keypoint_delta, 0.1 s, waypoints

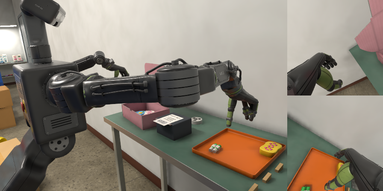R 334 325 748, -2 100 0, 89 2 45, 92, tips 15 -7 124, 24 100 125, 7 100 125, -10 41 66, -21 39 59. L -155 269 1368, 14 98 11, -77 18 -61, 50, tips 15 -15 124, 21 -79 125, 4 -80 125, -12 -80 122, -27 -82 109. Base. Camera 435, -2 26 97, 100 8 0

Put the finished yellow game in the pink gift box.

R562504457513501493493498510t500500500i500499500m500500500r500500499l500500500 L500500500503499503497501497t500500500i500500500m500500500l500500500 B500500500
